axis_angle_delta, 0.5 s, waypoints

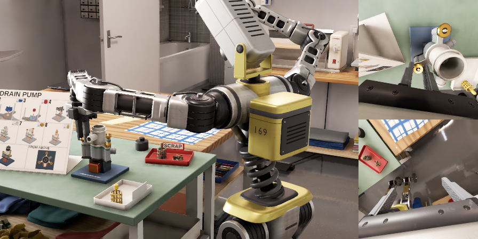R 369 -350 359, 0 0 -100, 0 -100 0, 110. L 561 276 137, -3 -3 -100, -99 -11 3, 23. Base. Camera -959 1225 704, 71 -65 -27, -68 -73 0

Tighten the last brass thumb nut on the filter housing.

right position: 0.0 0.0 0.0
left position: 0.0 0.1 0.0; rotation: -0.03 -0.02 -1.00 64.9; gripper: 0.0
base: 0.0 0.0 0.0
